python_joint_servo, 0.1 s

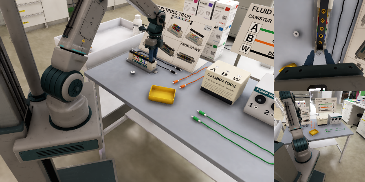R joints -46 35 -14 94 10 52 -105, 499 322 85, 0 0 -100, 73 69 0, 34. Torso joints 535. Base. Camera 162 -617 637, 20 75 -62, 97 -23 4
arm.servo_j([-0.807, 0.617, -0.244, 1.637, 0.177, 0.912, -1.829])
arm.gripper.move(0.034)
torso.move(0.535)
base.move(0.000, 0.000, 0.000)

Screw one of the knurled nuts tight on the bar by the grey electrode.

arm.servo_j([-0.724, 0.606, -0.125, 1.635, 0.088, 0.907, -2.257])
torso.move(0.533)
